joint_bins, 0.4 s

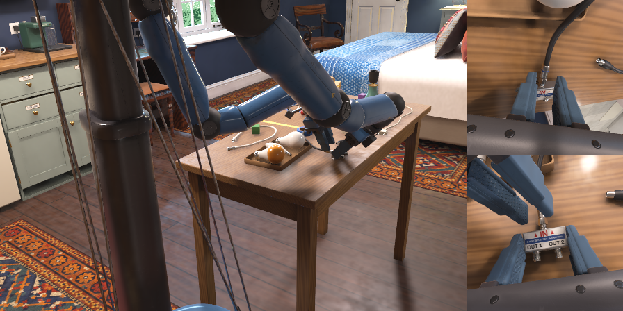R joints -11 41 44 40 -91 80, 598 35 24, -22 61 -76, 94 33 0, 54. L joints -17 13 98 -2 -88 -57, 576 73 41, 38 -8 -92, 89 31 34, 24. Torso joints 628. Base. Camera -383 -887 559, 49 78 -38, 84 -55 -5

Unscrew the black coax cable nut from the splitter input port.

127 126 137 126 123 133 120 128 128 128 128 128 128 65 128 128 128 128
